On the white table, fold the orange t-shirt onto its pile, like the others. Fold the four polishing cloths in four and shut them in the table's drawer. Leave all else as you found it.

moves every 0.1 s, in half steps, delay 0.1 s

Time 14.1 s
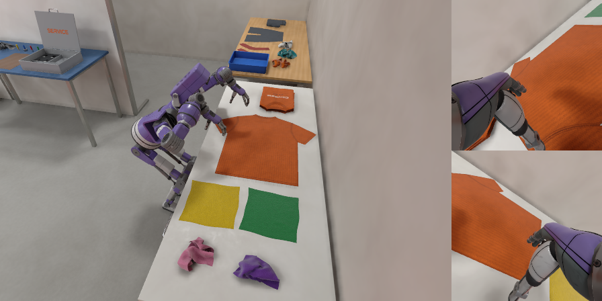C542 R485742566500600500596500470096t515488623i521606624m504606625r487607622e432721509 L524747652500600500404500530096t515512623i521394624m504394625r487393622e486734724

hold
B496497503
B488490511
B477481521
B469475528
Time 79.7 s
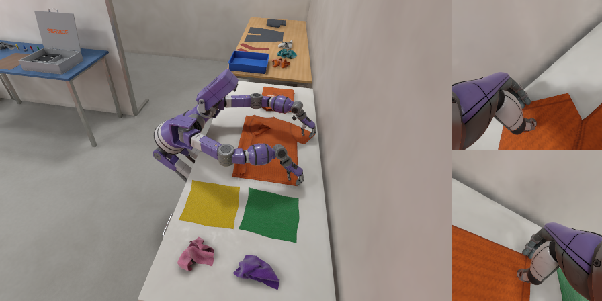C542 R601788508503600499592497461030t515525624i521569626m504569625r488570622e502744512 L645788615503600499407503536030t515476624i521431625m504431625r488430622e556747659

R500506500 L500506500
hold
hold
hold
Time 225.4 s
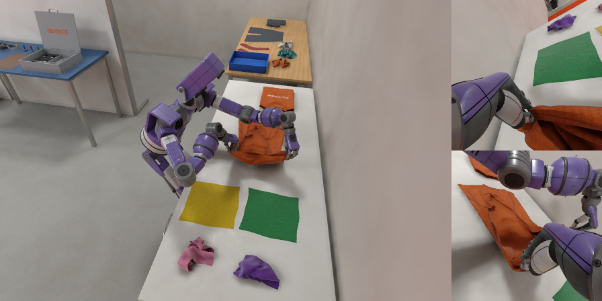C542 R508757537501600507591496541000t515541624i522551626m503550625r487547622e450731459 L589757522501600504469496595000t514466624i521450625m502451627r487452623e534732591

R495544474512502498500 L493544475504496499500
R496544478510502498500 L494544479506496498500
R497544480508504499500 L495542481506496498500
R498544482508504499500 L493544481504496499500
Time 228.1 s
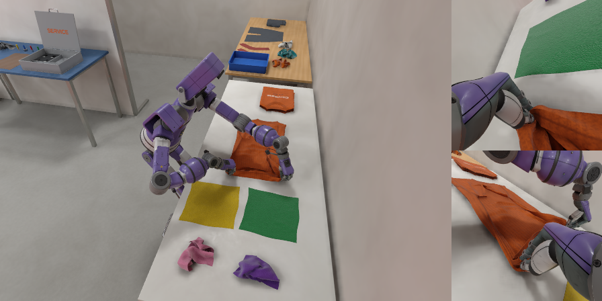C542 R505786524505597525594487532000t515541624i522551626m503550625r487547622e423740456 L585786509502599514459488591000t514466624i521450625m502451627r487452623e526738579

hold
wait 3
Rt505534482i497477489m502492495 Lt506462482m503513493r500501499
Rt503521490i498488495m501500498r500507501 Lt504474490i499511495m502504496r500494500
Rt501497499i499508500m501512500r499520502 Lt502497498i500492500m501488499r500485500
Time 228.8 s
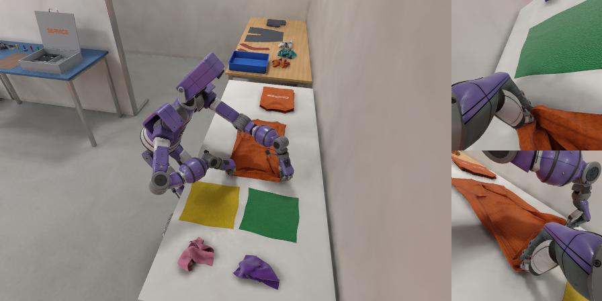C542 R505786524505597525594487531000t515541624i521551626m503551625r487548622e422740456 L585786509502599514459488591001t514466625i521450625m504450627r487450623e526738579

Rt500482501i499518501m501521501r499523500 Lt501511500i500479500m500482499r500478499
Rt501478501i500521499m501519501r500517499 Lt501516500i499478499m501480498r501483499
Rr501509498 Lt500517501i499482499m501485499r500489499
Rt500493500i500507499m500504500 Lt500507501i499493500m500494500
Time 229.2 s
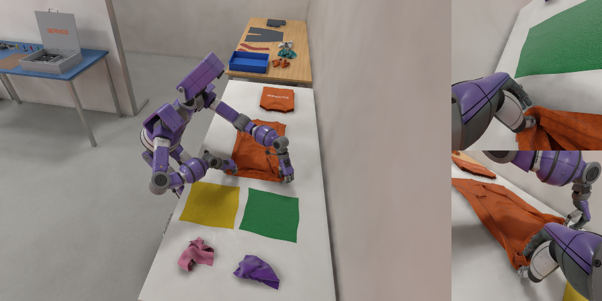C542 R505786524505597525594487531034t515522625i521571626m504571625r487570622e422740456 L585786509502599514459488591034t515477624i521429625m504429625r488429622e526738579

Ri500501500 Lt500501500i500499500
Rt500501500
hold
Li500501500
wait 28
R500500489498502501500 L496500489497496499500
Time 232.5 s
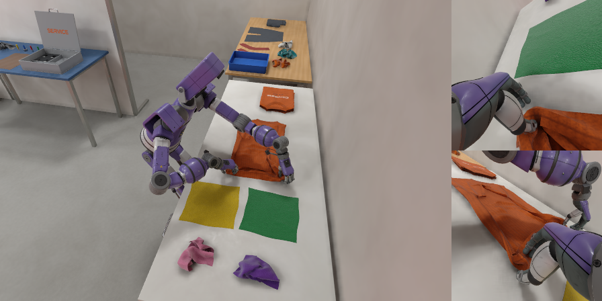C542 R505786524505597525594487531036t515522624i521572626m504572625r487572621e422740456 L585786509502599514459488591035t515478624i521428625m504428626r487428621e526738579

R499498479497504503500 L492498477496494500500
R497494469497506503500 L488494468492492501500
R500488464495508504500 L488488466489488500500e496502495
R502482465492512507500 L487480477489486500500e504506511
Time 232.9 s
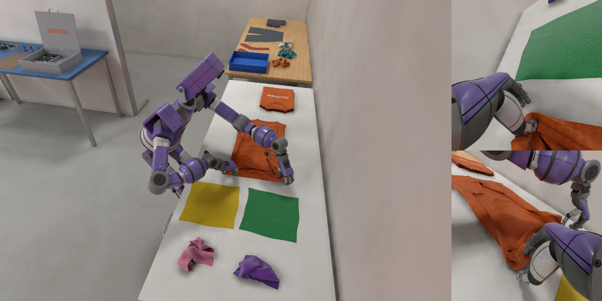C542 R505785519504597523595489528036t515522624i521572626m504572625r487572621e420737455 L583785504502600510455492589035t515478624i521428625m504428626r487428621e525739577

R505476473489514510500 L489474493492488501500e508510523
R508468480487516511500 L492464503492490501500
R510462486487514511500 L494456507494490500500
R512458485488514513500 L496450508494490502500
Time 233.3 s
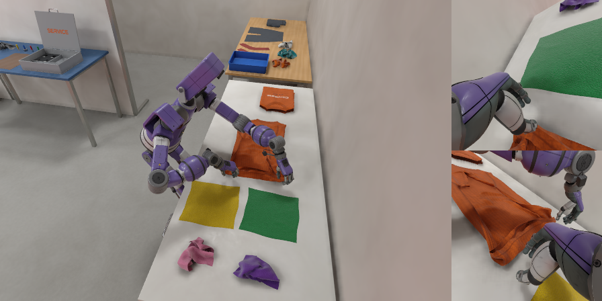C542 R506780513499599515598498518036t515522624i521572626m504572625r487572621e424735454 L581779502501600503447498585035t515478624i521428625m504428626r487427621e527741582

R512458485488516513500 L495450508494490502500
R511462483491518510500 L497452514496488501500
R508464482492518507500e527478499 L499456520498486501500
R509464479494518507500 L500456530498484501500
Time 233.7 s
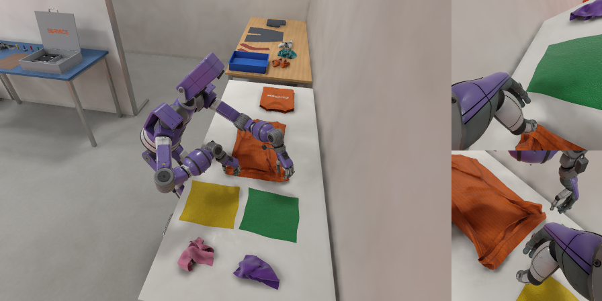C542 R508771510492599508600507506036t515522624i521572626m504572625r487572621e432731454 L580768504500600500440500580035t515478624i521428625m504428626r487427621e528740585

R509466479494518507500 L502460540500484500500
R508466480494518507500 L504462552500484500500
R508464480495518504500 L505460560500484500500
R508468480495516504500 L506464562501484502500
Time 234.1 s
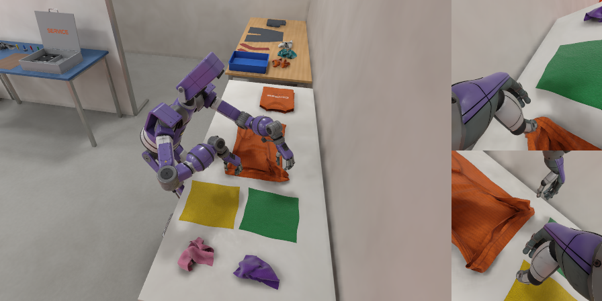C542 R510764505489599505599512492036t515522624i521572626m504572625r487572621e436728454 L581759514501600499431501572035t515478624i521428625m504428626r487427621e531741593

R506476483495514504500 L505470554503488501500
R505480485495510504500 L505478543502492499500
R505486490497506503500 L505486530500494500500
L502492518
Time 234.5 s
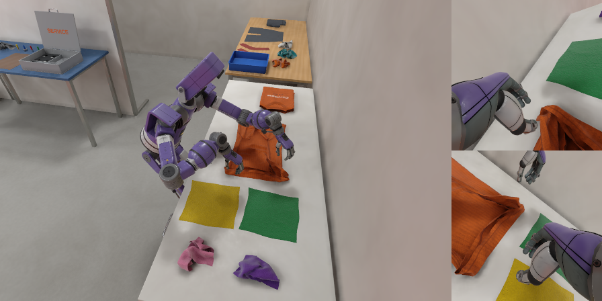C542 R511758501486599503598514483036t515522624i521572626m504572625r487572621e439725454 L582754524501600500425501566035t515478624i521428625m504428626r487427621e532741599

R500498500500502500500
L500500500
R500500500
hold
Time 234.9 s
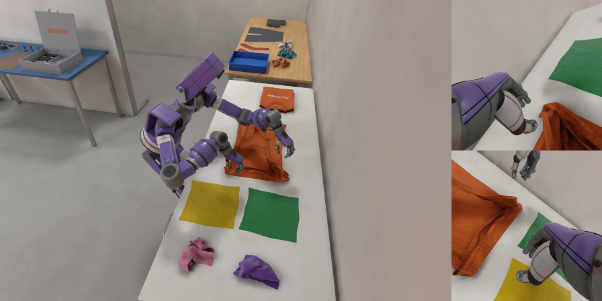C542 R511758501486599503597514481036t515522624i521572626m504572625r487572621e440725454 L582753526501600500424501565035t515478624i521428625m504428626r487427621e533741599

B501497499
B503492496
B506485494
B508479491
B509474489
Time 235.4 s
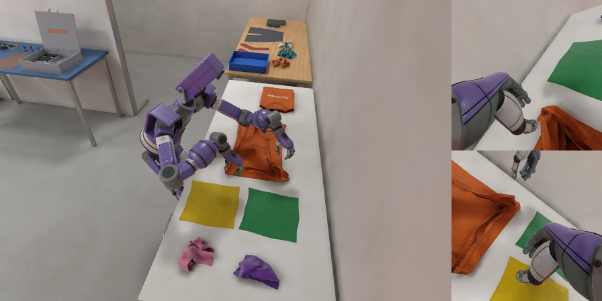C542 R510758496486599503597514480036t515522624i521572626m504572625r487572621e437725448 L581753519501600500425501566035t515478624i521428625m504428626r487427621e532741592

B511469487
B512466487
B513465486
B513464485
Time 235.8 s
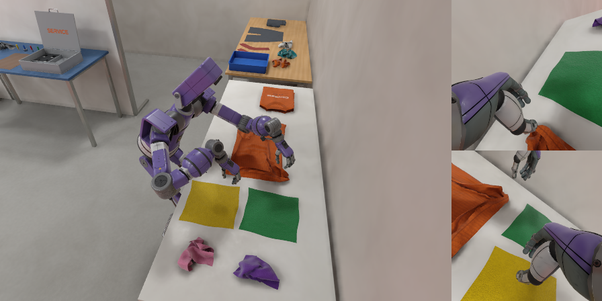C542 R505758478486599504596514476036t515522624i521572626m504572625r487572621e430725433 L577753499500600500428501569035t515478624i521428625m504428626r487427621e531741573

B513464485
B512466486
B510470487
B509473489
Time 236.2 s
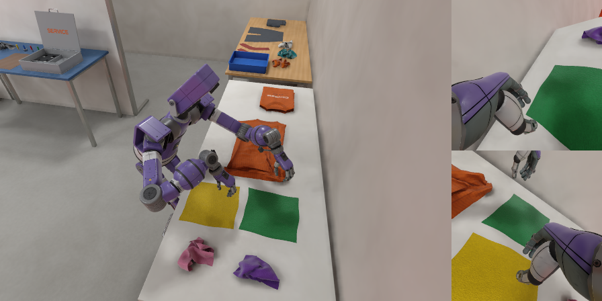C542 R498758459487599504595514472036t515522624i521572626m504572625r487572621e422725418 L571753477501600500431500572035t515478624i521428625m504428626r487427621e529741553

B508478491
B507483493
B504489495
hold
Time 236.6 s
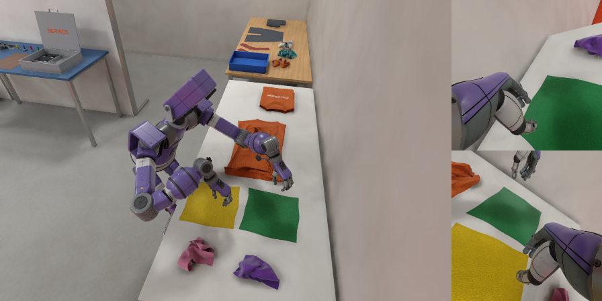C542 R494758447487599505594514470036t515522624i521572626m504572625r487572621e417725409 L567753463501600500433500574035t515478624i521428625m504428626r487427621e527741542

hold
hold
hold
hold
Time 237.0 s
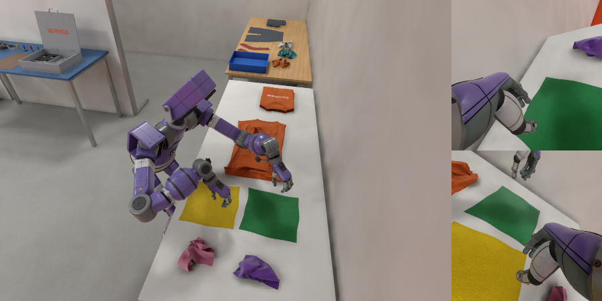C542 R494758448487599505594514470036t515522624i521572626m504572625r487572621e417725410 L567753464500600500433501574035t515478624i521428625m504428626r487427621e527741542

hold
L500500500
hold
hold
R502500512500498500500 L504500511
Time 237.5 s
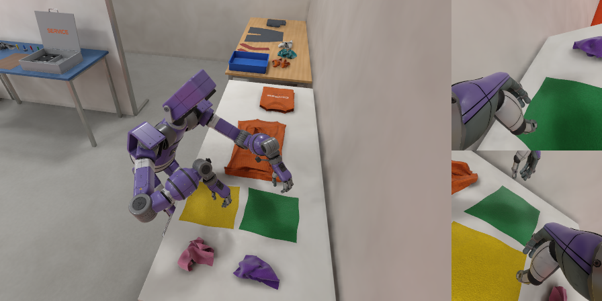C542 R494758447487599505594514470036t515522624i521572626m504572625r487572621e417725409 L567753463500600500433501574035t515478624i521428625m504428626r487427621e527741542

R503500526499494498500 L511500524
R506500545499490496500 L519502540
R507500559500488496500 L523502551
R507500572500486496500 L527502562
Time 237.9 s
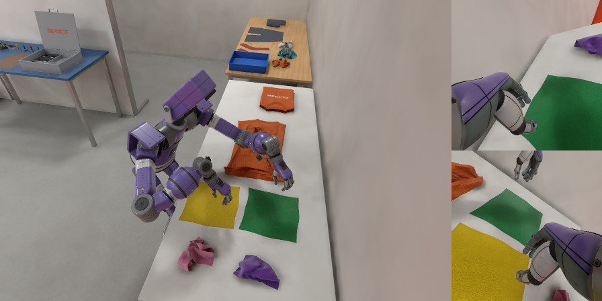C542 R495758454488599504596512475036t515522624i521572626m504572625r487572621e423727411 L570753469501600500433501574035t515478624i521428625m504428626r487427621e528743548

R507502578500484496500 L529504566
R507502583499482496500 L531506567500502500500
R506502581499482496500 L530508566
R507502578500484494500 L529508562
